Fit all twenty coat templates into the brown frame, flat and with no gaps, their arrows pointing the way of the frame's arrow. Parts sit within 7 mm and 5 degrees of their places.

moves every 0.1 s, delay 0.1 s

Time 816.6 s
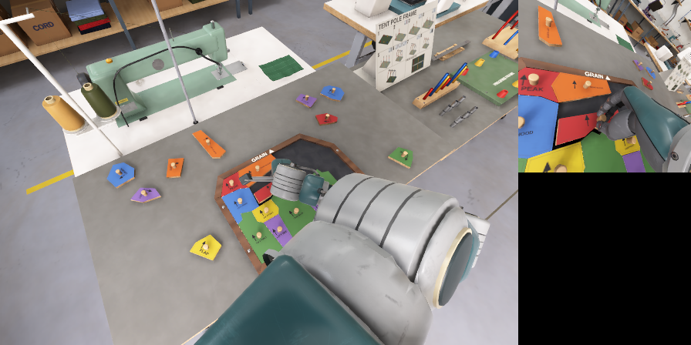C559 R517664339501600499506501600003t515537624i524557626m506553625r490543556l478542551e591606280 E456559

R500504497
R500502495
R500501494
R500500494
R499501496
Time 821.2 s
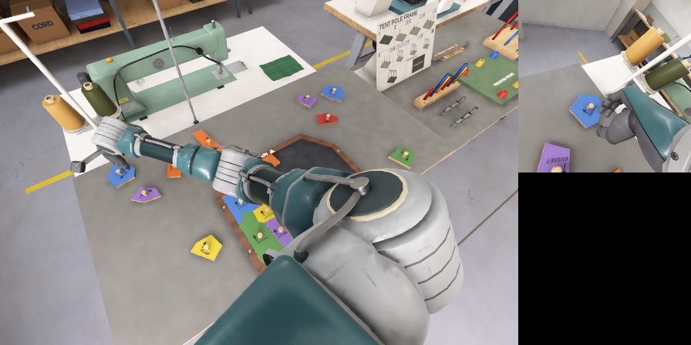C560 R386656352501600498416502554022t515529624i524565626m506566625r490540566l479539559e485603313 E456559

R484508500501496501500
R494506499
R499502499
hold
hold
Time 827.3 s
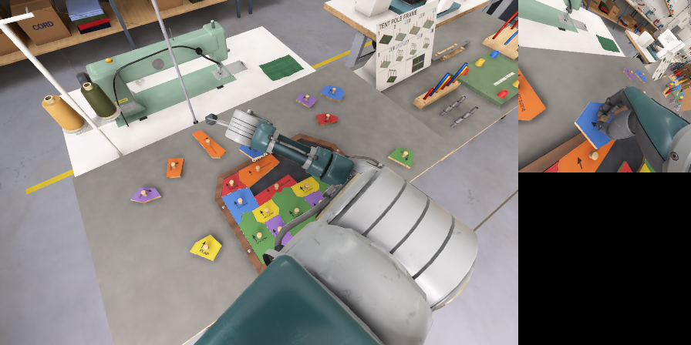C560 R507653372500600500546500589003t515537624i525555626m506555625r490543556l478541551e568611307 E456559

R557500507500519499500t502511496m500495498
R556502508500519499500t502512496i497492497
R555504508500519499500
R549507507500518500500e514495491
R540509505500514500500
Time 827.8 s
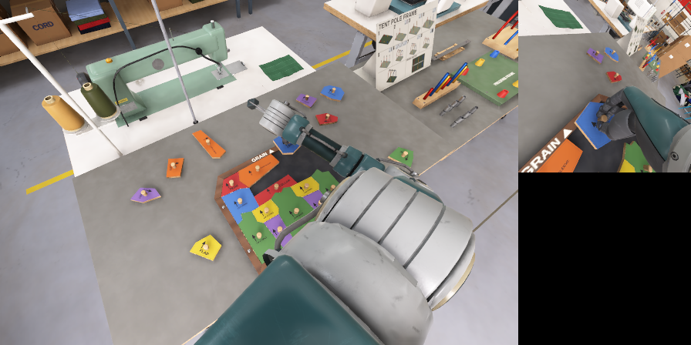C560 R533654376500600500571500570003t515537624i524555626m506555625r490543556l478541551e578608301 E456559

R527509503500510499500
R516507501500506499500
R507504500
hold
hold
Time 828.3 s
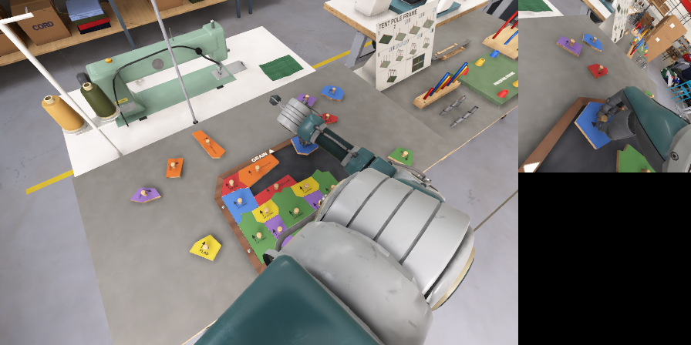C560 R544658377500600500580500560003t515537624i524555626m506555625r490543556l478541551e579608299 E456559

hold
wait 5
R499499500
hold
hold
hold
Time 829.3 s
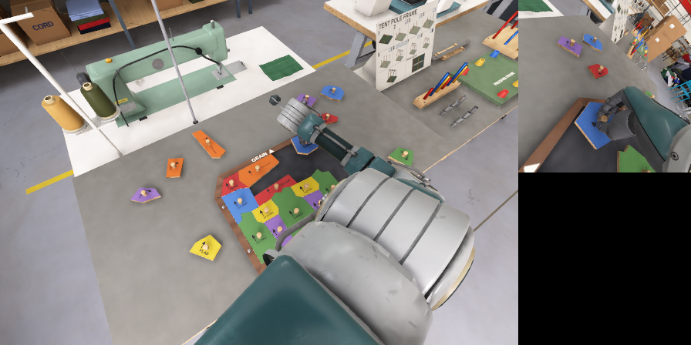C560 R544658378500600500580500560003t515537624i524555626m506555625r490543556l478541551e579608300 E456559

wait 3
R499503498500499500500
R499507498500497500500
R500509498500496500500
R500509498
R500509498
R499508499500499500500
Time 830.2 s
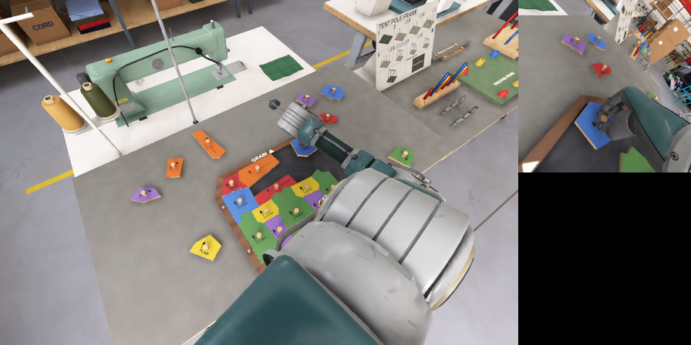C560 R544662377500600499577500564003t515537624i524555626m506555625r490543556l478541551e579609298 E456559

R500507499
R500505499
R500503501
R500502503
hold
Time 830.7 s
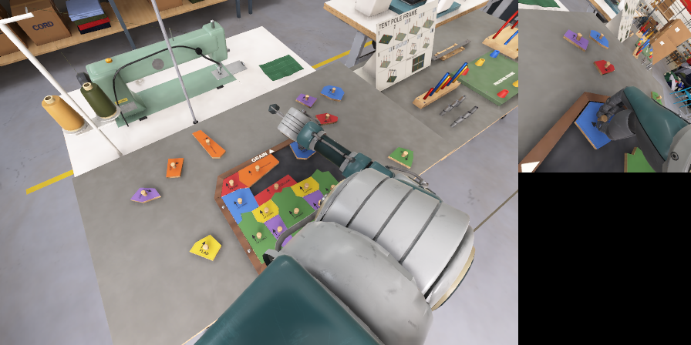C560 R544665378500600499577500564003t515537624i524555626m506555625r490543556l478541551e578610298 E456559

R500501500
R500501499t501510497i499493498
Rt501509497i499494498m500496498
Rt501510497
Rt501512496i498494498m500496498
Rt501513496
hold
Rm500495498
hold
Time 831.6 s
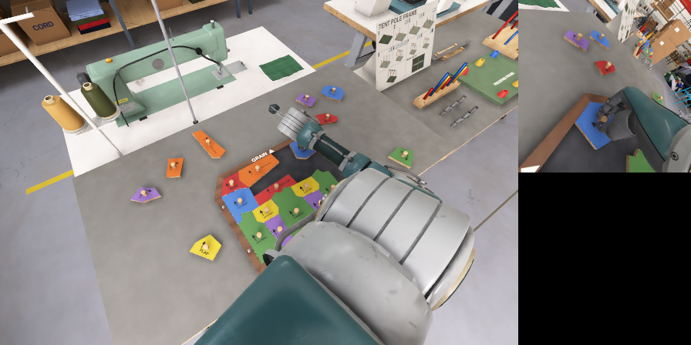C559 R544665379500600499577500564005t515534625i524554626m506555625r490543556l478541551e578610298 E456559

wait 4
Rt501506498i499497499m500498499
R500500499t500499500i500499500m500499500
Ri500501500m500501500
Rt500499500i500502500m500502500
Rt500499500i500503500m500503500
R499498499t500498500i500504500m500503500
R499490499t500492500i500513500m500509500r500498503l500499501
R499480499t500493500r500497504l500498505e506492504
R497473498501498500500t501497500i499506500m500505500r500498506
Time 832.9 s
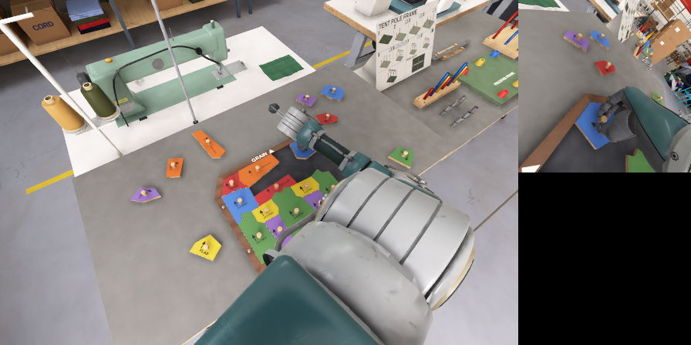C560 R544663378500600499577500564019t514529625i524563626m506563625r490542558l478541552e579609299 E456559

R493472498500496500500r500500504l500499503
R485478499500491500500i500498500r500500503l501500502
R475485501500485500500r500500502
R462493502500477500500r500500502l501500502
R452497502500470500500r500500502
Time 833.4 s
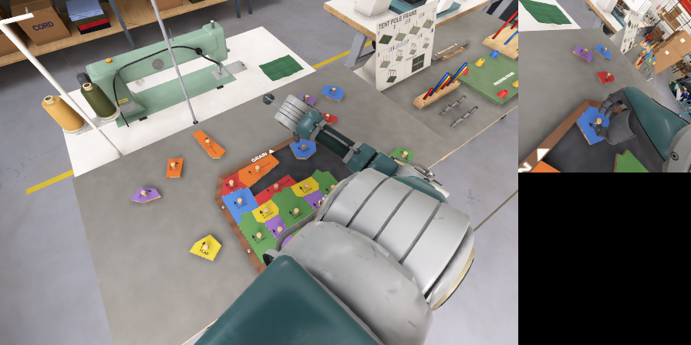C560 R536653379500600499565500576022t515528625i524565626m506565625r490540563l479539557e580605303 E456559

R444499502500465500500r500500502l500500502e494493517
R440499502500463501500e491493519
R438499503500462501500e488494520
R438499503500462501500
R438499503500461501500
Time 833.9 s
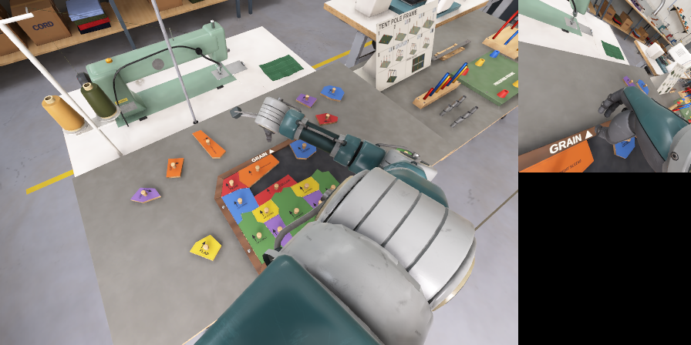C560 R506652381501600499506501600022t515528625i524565626m506565625r490541566l479539559e574603313 E456559

R438499503500461501500
R438499502500461502500
R439499502500462502500
R442501503501464502500
R447504503501468502500
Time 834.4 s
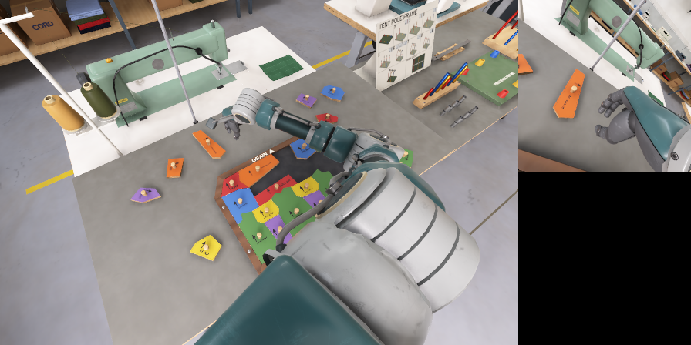C560 R474653383501600499441502581022t515528625i524565626m506565625r490541566l479539559e558602324 E456559

R458508502500474501500
R468509500500480501500
R479509499500487501500
R487507499500492501500
R494504499
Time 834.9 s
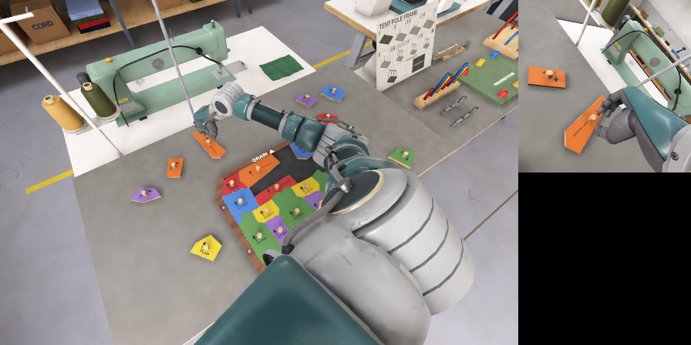C560 R457657384501600498415502553022t515528625i524565626m506565625r490541566l479539559e546603328 E456559

hold
hold
hold
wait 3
R499503499
R499508499
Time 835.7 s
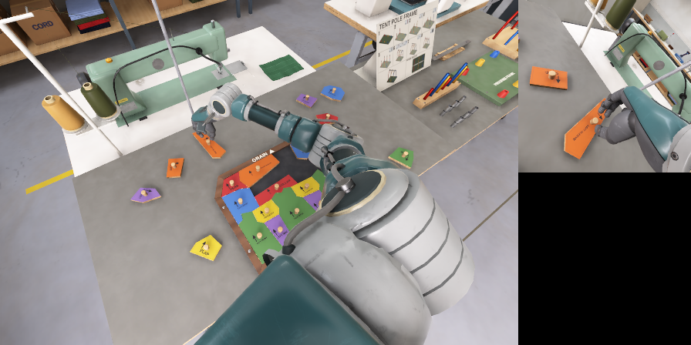C560 R456658384500600498414501552022t515528625i524565626m506565625r490541566l479539559e545603328 E456559

R498513499
R499515499
R500515499
R500513499t500504500i500496500m500497500
R500508499t500506500i500493500m500495500
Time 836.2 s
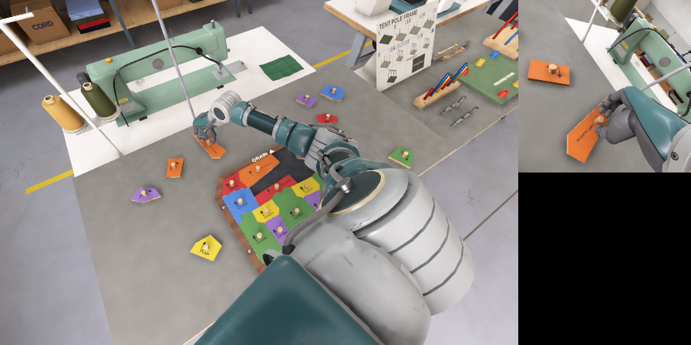C560 R455666384501600498414501552021t515529625i524564626m506565625r490541566l479539559e542606326 E456559

R500504499t500506500m500495500
Rt500506500i500493500m500495500
Rt500506500i500493500m500495500
Rt500502500m500495500
Rt500500499i499499499m500494500
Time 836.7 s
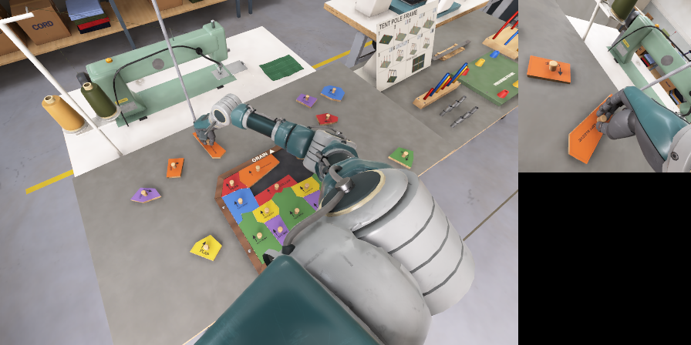C560 R455667385500600498414501552006t515535625i525556627m506557626r490541566l479539559e542606326 E456559

Rt500504499i499496499m500499500
Rt501510497i499494498m500499498
Rt501514496i499492498m500498498r500500497l500500497
Rl501500497
R500498498t502511497m500496498r500500497
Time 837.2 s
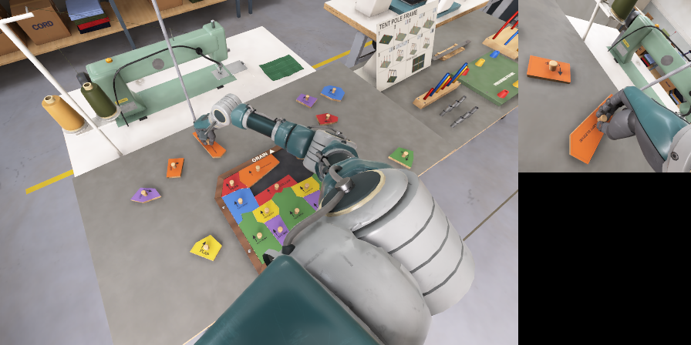C560 R455667385500600498414501552004t514537625i525554626m506556625r490541563l479539557e542606326 E456559

R500492498t502510497r500500497l501501498
R500484498l500500498
R502475498500498500500
R506471495500496500500r500500497l500500498
R513472491500491500500
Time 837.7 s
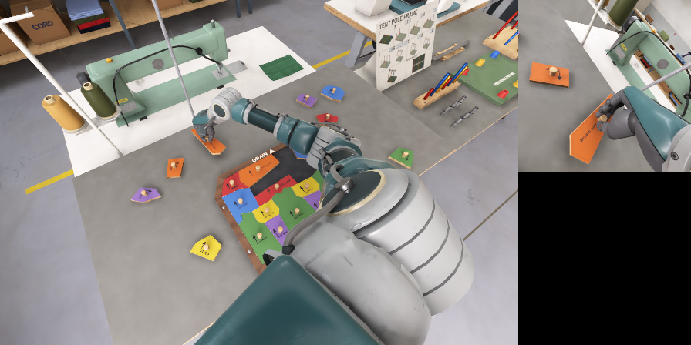C560 R456658384500600499413501549003t514537625i525554626m506556625r490540560l479540554e546603328 E456559

R520478486500486500500
R529487481500479500500t502511497m500495498r500501498l500501498
R537495476500473500500t502512497i497492497
R544499472500469500500t503513496m500494497
R547500470500466500500r500501499l500501499
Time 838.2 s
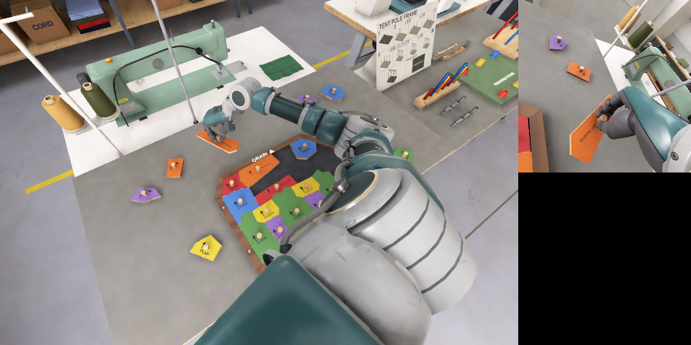C560 R475652372501600500400501506003t515537625i525554626m507556625r490541557l478541552e562595327 E456559

R548499469500465501500
R548500469499465501500i497491497r499501499
R549500469499465500500r499501499
R548500469500465500500
R545502471500467500500
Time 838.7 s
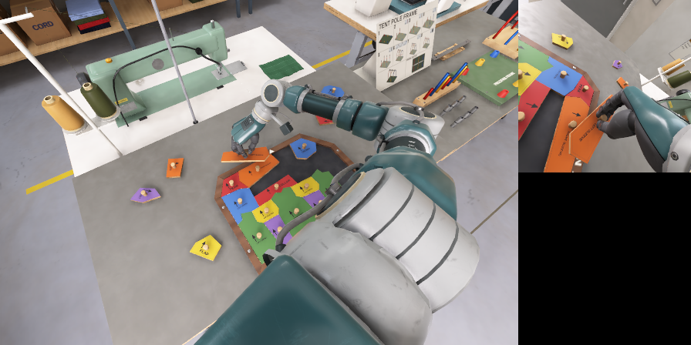C560 R497652359500600500412500452003t515537625i524555627m507556625r490543556l478542551e578584324 E456559

R541505474499470499500
R533508479499476499500
R525510484499482499500
R516510489500488500500
R510508492500492500500t502510497i498493497m499495498
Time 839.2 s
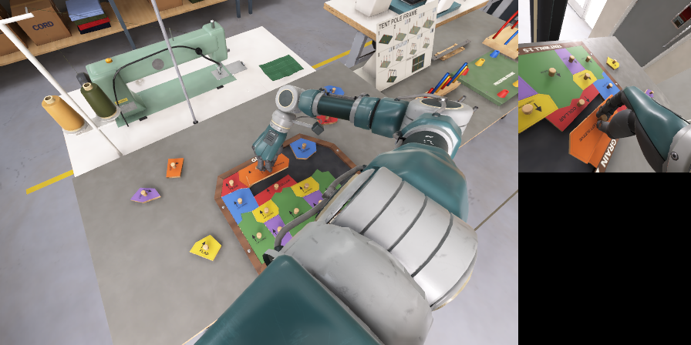C560 R512656349500600500438500422003t515537625i524555627m507556625r490543556l478542551e582579322 E456559

R505504495
hold
R500500499500500499500
hold
hold
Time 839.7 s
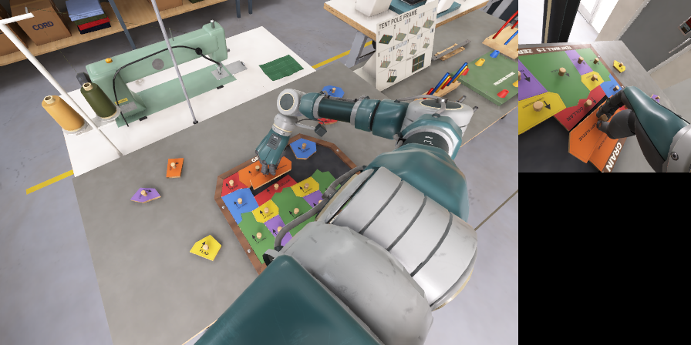C560 R514658348501600500440501420003t515537625i524555626m506556625r490543556l478542551e582580322 E456559

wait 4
R500502498500497500500
R500506498500493500500
R499508499500493500500
R499507499500495500500
R499508498
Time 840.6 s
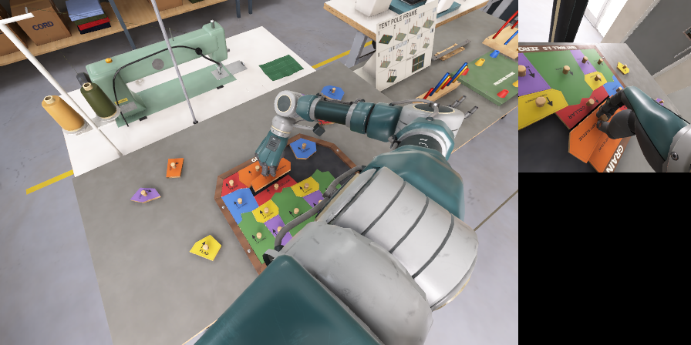C560 R513660348501600500447500415003t515537625i524555626m506556625r490543556l478542551e580584323 E456559

R501510498
R501509499
R499507499
R497504497
R496501495
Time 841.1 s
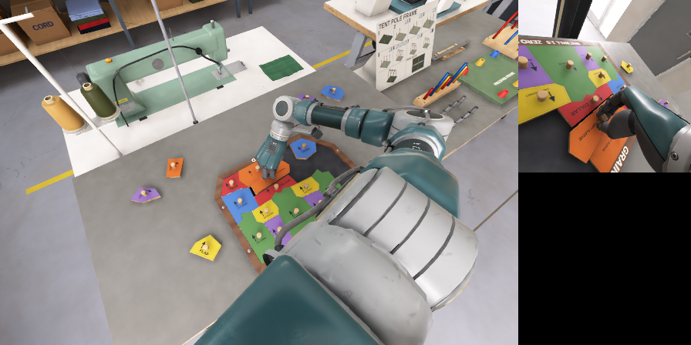C560 R513665348501600499448500415003t515537625i524555626m506556625r490543556l478542551e578587322 E456559

R496499494
R497500495
R498501496
R499501498
R499501498
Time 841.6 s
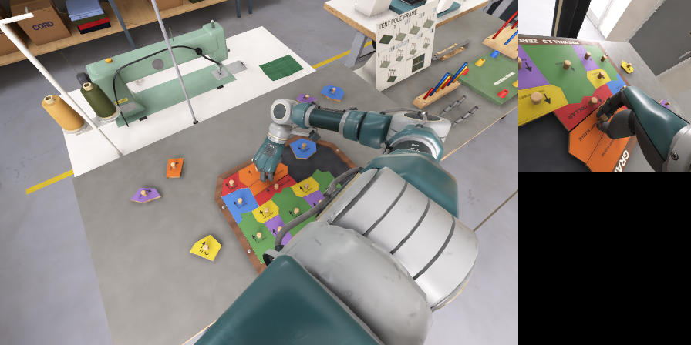C560 R512665346501600499448500415003t515537625i524555626m506556625r490543556l478542551e578587322 E456559

hold
hold
Rt502512497i498492498
Rt502513496m500495498
Rt502514495i498492497m500495497
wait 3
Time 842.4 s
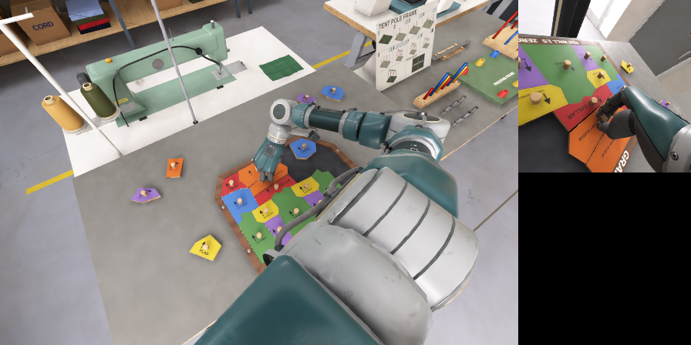C560 R512665346501600499448500415004t515536625i525554627m506556625r490543556l478542551e578588322 E456559

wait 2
Rt501507498i499496499m500498499
R500499498t500501500i500500501m500499500
Rt500499500i500501500m500501500
Rt500499500i500502500m500502500
Rt500498500i500503500m500503500
R500498499t500498500i500503500m500503500
R500490499t500492499i501511499m500508500r500500503l500499503
R499480499t500494499i499510499r500499504
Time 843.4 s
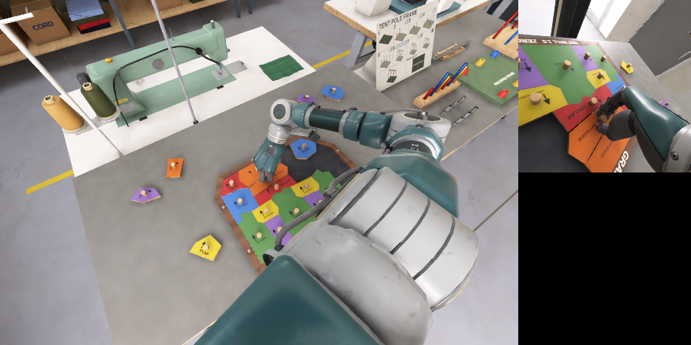C560 R512664346501600499448500415014t515531625i525560626m506561625r490542557l478541551e579587322 E456559

R497474498t500497499i499506499r500498507l501498506
R494473497l501499503
R484478496r500501503l500500503
R473485496r500500502l500500502
R460493494r500500502
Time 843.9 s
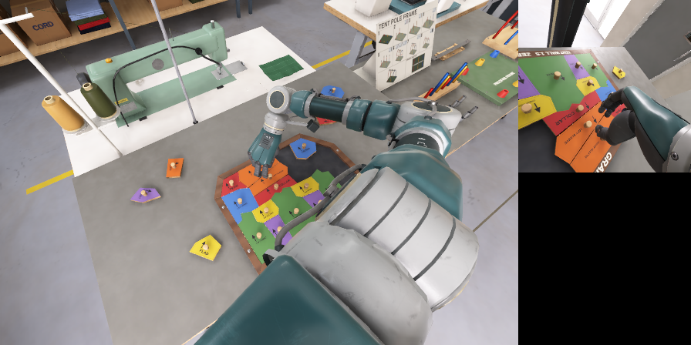C560 R505653346501600500448500415022t515528624i524566625m506565625r490541564l478540557e578584324 E456559

R452498492
R448499491r500500501l501500501e463525508
R449499491r500499501
R449499492
R449500491l500499501
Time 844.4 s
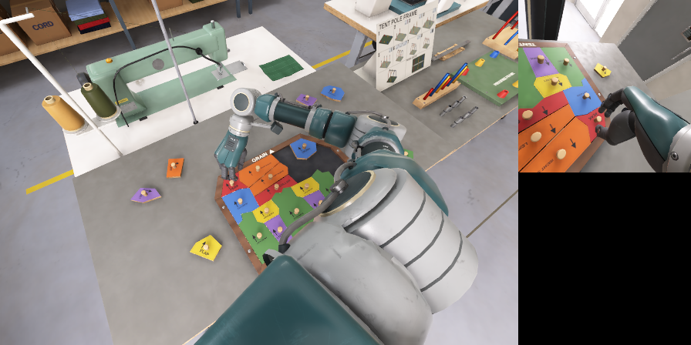C560 R479653342501600499448500415022t515528624i524566625m506565625r490540566l479540559e559597328 E456559

R448499491
R449499491
R449499492
R449499492
R448499491
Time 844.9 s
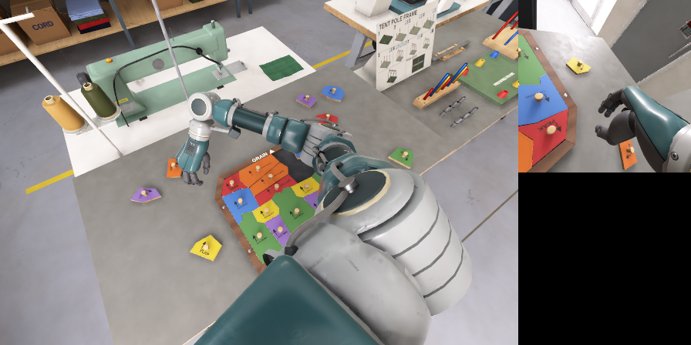C560 R452653338502600499448500415022t515528624i524566625m506565625r490540566l478539560e535604329 E456559

R448499491
R449499491
R449499492
R449502492501499500500
R449504491
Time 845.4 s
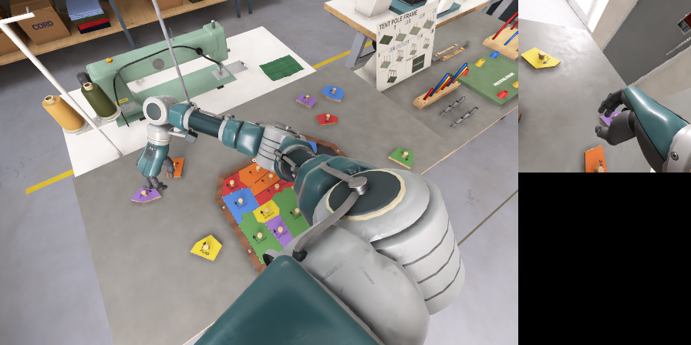C560 R425653335502600499448500414022t515528624i524566625m506565625r490540566l478539560e508603327 E456559

R455508492
R464509493
R476509496
R485507497
R493504498
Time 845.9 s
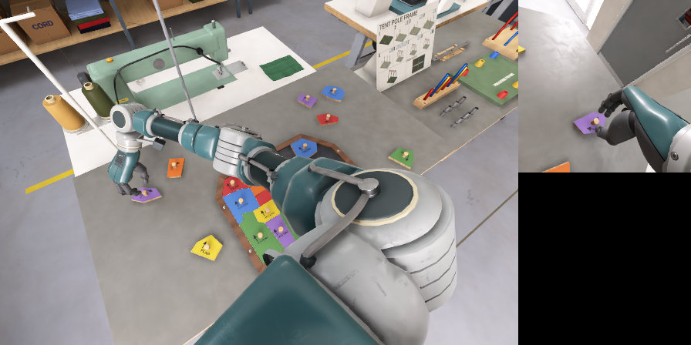C560 R409658333502600499449501414022t515528624i524566625m506565625r490540566l478539560e490598321 E456559

hold
hold
hold
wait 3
R501500498
R502500498
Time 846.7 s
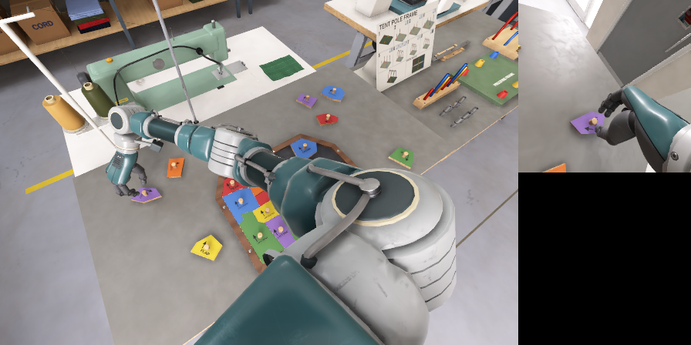C560 R408658332502600500449501414022t515528624i524566625m506565625r490540566l478539560e489598321 E456559

hold
R501499498
hold
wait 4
R500503498
R500508498
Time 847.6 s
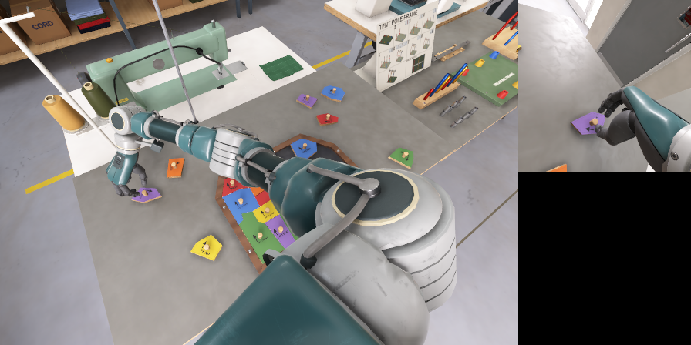C560 R408658332502600500449501414022t515528624i524566625m506565625r490540566l478539560e489598321 E456559

R500513498
R500515498
R500515498
R501513499t500502500i500497500m500498500
R501509499t500504500i500495500m500496500
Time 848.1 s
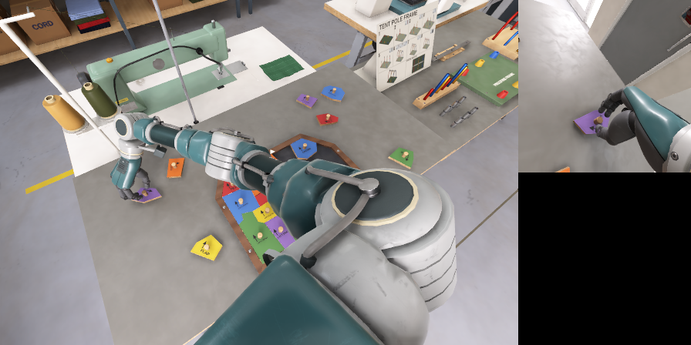C560 R408666332502600500449501414022t515528624i524566625m506565625r490540566l478539560e487598318 E456559

R500504498i500495500
Rt500503500i500495500m500496500
Rt500503500i500495500m500496500
Rt500503500i500495500m501496500
Rt500503500i500494500m501496500
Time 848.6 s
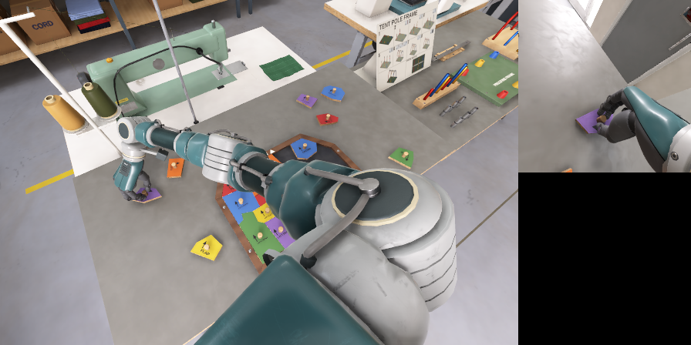C560 R408667332502600500449501414010t515533624i524558626m506559625r490540566l478539560e486598318 E456559

Rt500499500i499499499m500495500
Ri499500499m500495500
Rm500495500
Rt501504499i500498500m500500499
R501498499t501509498i499496499m500500499r500501498l501501498
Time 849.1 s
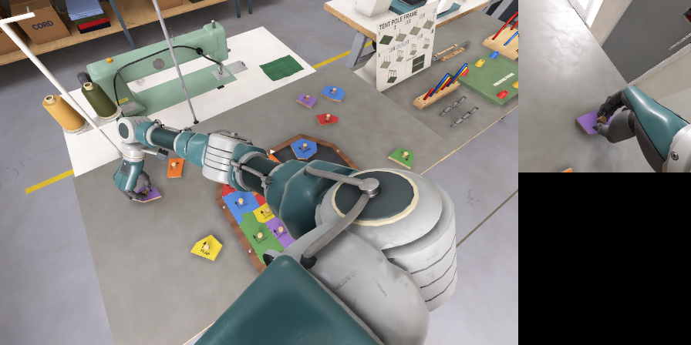C560 R408667332502600500449501414008t515532624i524556625m507553626r490540566l478539560e486598318 E456559

R501492498t501507498r500500497
R501484498t500506499i499496499l501500497
R504476498500502500500t501506499i499495499m499498499r500500497l500500497
R508472500500506500500t501507498r500500497
R517473503500512500500t501508498i499494498m500497499r500500497l501501498e536508516
